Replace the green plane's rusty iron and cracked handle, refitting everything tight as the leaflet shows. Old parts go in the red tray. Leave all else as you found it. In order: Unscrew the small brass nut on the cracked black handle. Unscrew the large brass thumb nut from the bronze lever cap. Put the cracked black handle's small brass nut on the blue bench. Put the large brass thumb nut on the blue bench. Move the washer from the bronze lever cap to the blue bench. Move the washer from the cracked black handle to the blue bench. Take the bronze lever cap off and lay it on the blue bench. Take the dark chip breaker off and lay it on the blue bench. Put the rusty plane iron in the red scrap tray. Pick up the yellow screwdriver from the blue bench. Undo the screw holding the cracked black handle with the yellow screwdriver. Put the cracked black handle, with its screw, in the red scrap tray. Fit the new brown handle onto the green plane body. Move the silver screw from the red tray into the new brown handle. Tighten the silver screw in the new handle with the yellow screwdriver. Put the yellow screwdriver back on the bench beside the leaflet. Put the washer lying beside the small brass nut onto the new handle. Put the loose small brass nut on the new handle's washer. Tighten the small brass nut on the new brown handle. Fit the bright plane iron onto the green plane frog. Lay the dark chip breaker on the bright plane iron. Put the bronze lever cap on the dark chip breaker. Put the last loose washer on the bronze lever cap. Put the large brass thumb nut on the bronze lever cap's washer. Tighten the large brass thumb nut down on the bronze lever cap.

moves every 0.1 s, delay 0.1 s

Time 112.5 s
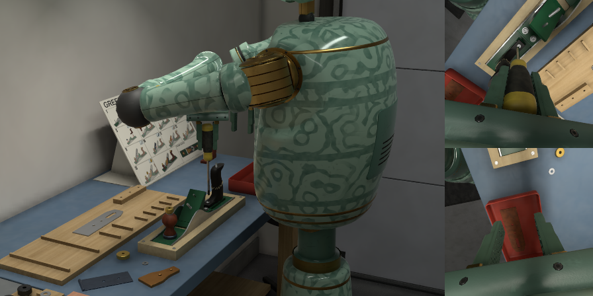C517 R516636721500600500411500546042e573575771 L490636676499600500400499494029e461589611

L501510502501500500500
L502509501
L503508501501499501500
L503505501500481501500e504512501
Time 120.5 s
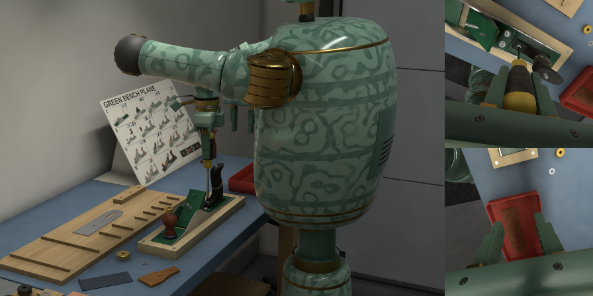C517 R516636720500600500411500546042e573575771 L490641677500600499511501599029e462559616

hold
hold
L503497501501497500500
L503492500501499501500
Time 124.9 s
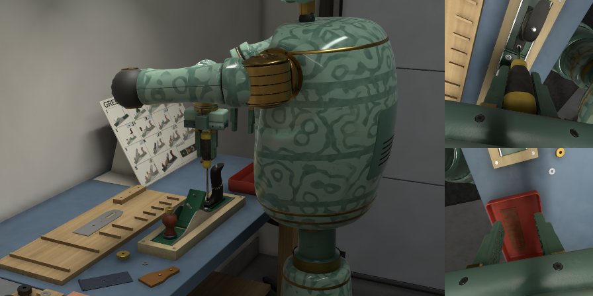C517 R516636720500600500411500546042e573575771 L490641676500600499598500480029e459577611

L504502502500439501500
L504502502500439501500
L504502502500440501500
L503502502500439500500e501498503
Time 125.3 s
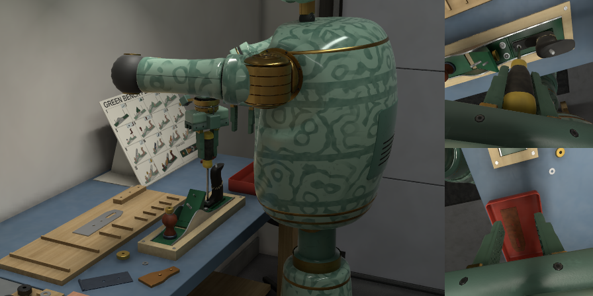C517 R516636720500600500411500546042e573575771 L490641676500600499579500561029e459569613

L503502502500439500500
L503502502500443501500
L504502502500463501500
hold
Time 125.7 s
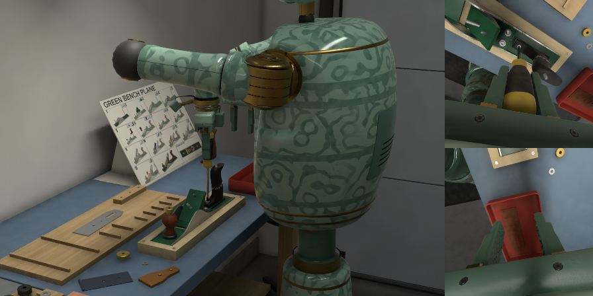C517 R516636720500600500411500546042e573575771 L490641677500600500508500600029e461561615

L503502501
hold
L503501501501499501500
L503496501501497501500
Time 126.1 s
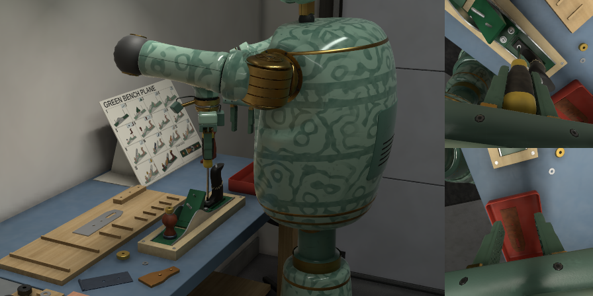C517 R516636721500600500411500546042e573575771 L490641677500600500495500600029e461560616

L503492501500499501500
L503492500500520501500
L504496500500544501500e494530494
L503499500500557500500
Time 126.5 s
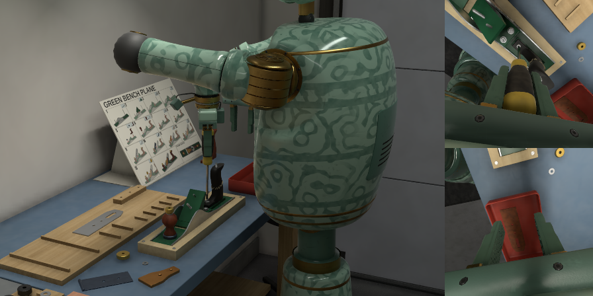C517 R516636721500600500411500546042e573575771 L490639677499600500503500600029e461558615

L502501499500560500500
L502501500500560501500
L502500500501560501500
L502499500500560501500
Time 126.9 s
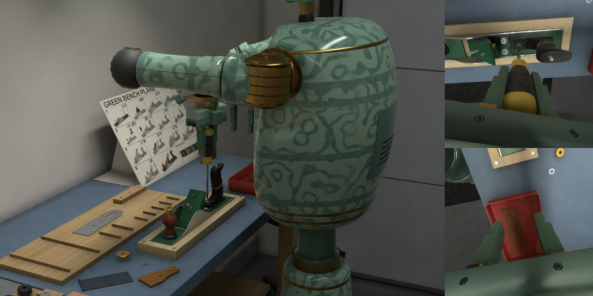C517 R516636721500600500411500546042e573575771 L490639676500600500576500565029e459567613

L502500500500560501500e500533497
L502500501500560501500
L502500501501560501500
L502500502501560501500
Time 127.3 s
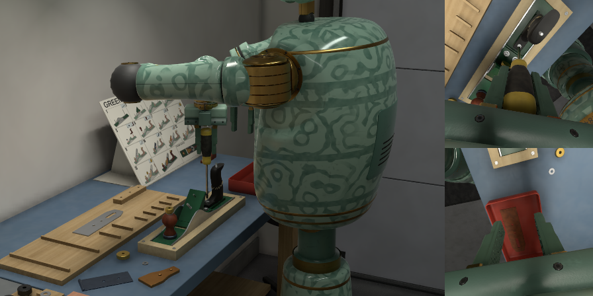C517 R516636721500600500411500546042e573575771 L490638676500600500599500483029e459575611

L502500502500560501500e504531499
L503499502500560501500
L503499502501560501500
L503499502501560501500e506530500
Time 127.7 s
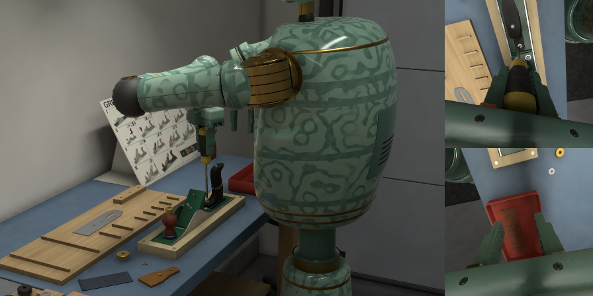C517 R516636721500600500411500546042e573575771 L489638676500600499552500414029e460583611

L503500502501560501500
L504500502500560501500
L504499503501560501500e510528503
L505498503501560501500e511530503
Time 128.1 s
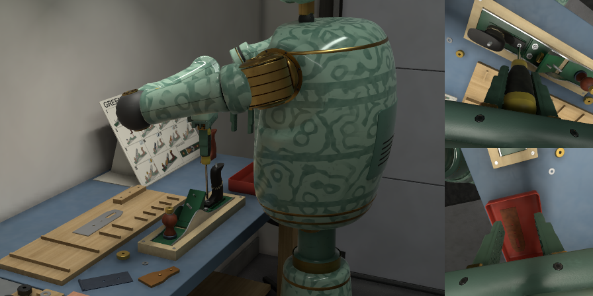C517 R516636721500600500411500546042e573575771 L489639677500600500468500405029e461591611

L504499502501560501500e512529503
L504499502501560502500e512528504
L504499502501556501500e513527504
L504504501500536501500e513526503
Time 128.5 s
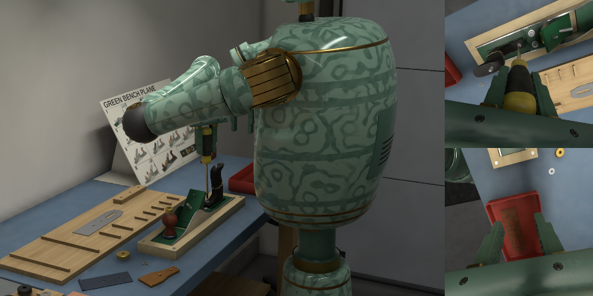C517 R516636721500600500411500546042e573575771 L490638677500600500407500463029e464599611

L503508501500510501500e511522501
L503507501501478501500
L501502502501454501500
L501501502500442500500e498494500
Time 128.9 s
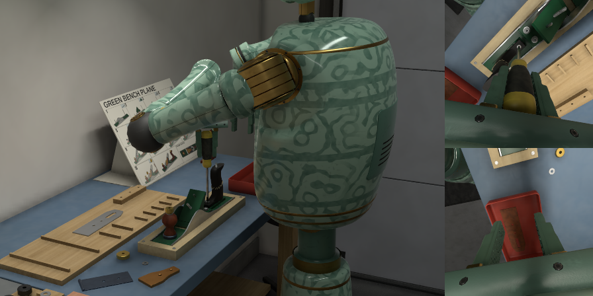C517 R516636721500600500411500546042e573575771 L490641677500600500402500481029e466603611

L501501502500440500500
L502501501500440500500
L502501501500439500500e497493500
L502501501500439500500
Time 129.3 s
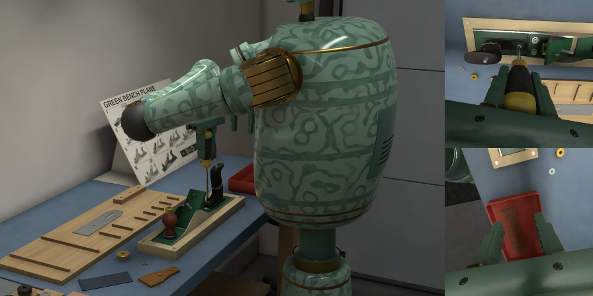C517 R516636720500600500411500545042e573575771 L489641677500600500447500415029e463596610

L503502501500439500500
L503502501500440501500e498494500
L503502501500440501500
L503502501501439500500
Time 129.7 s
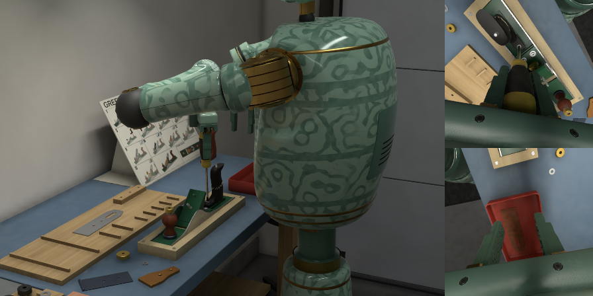C517 R516636720500600500411500546042e573575771 L489641676500600499529499404029e461588611

L503502501501439500500e499495499
L504502501501439501500
L504502501500439501500
L504502502500439500500e500496502
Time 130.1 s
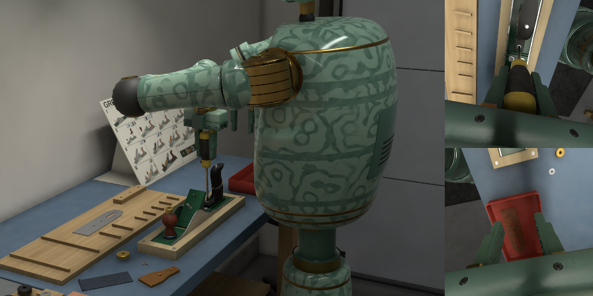C517 R516636720500600500411500546042e573575771 L490641676500600500592500460029e459581611

L503502502500440500500e500498502
L504502502500439501500
L504502502501439501500
L504502502500439501500e501496503
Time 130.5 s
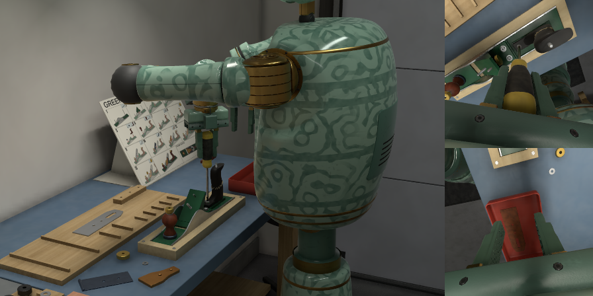C517 R516636720500600500411500546042e573575771 L490641676500600499590500543029e459574612

L504502502500440501500
L503502502500439501500
L503502502500443500500
L503502502500463500500
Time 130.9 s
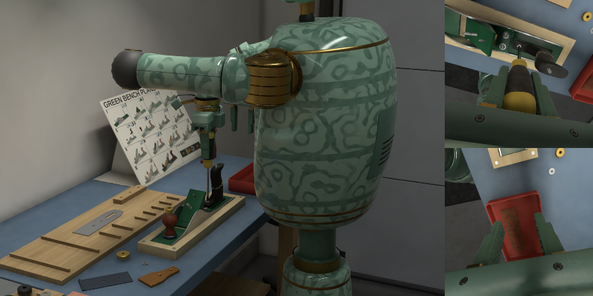C517 R516636721500600500411500546042e573575771 L490641676500600500527500596029e460566614

L503502501500485501500
hold
L503502501
L503501501500499501500
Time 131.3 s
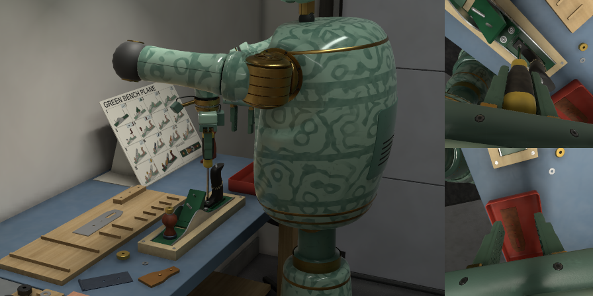C517 R516636721500600500411500546042e573575771 L490641677500600500495500600029e460563615

L503496501500497501500
L503491500500499501500
L503491500501520501500e497516495
L503496499501544500500e495530493
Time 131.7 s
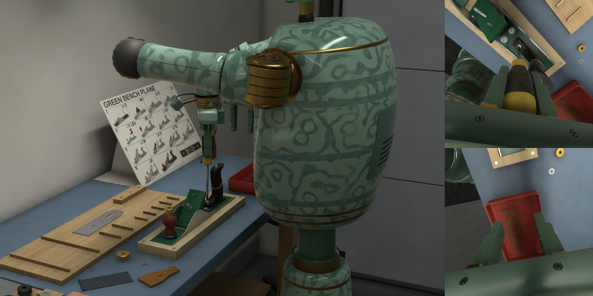C517 R516636721500600500411500546042e573575771 L490638676499600500496500600029e461561615

L503500499500557500500e495535493
L502501499500559501500
L502500501500560501500
L502500501500560501500
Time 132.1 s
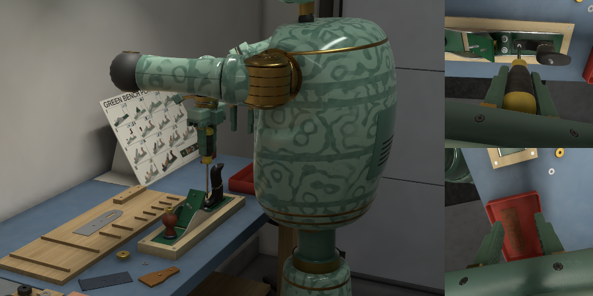C517 R516636721500600500411500546042e573575771 L490638676500600500569500573029e459568612

L502500500500560501500e500533496
L501500501501560501500
L501500501501560501500
L501499502501560502500
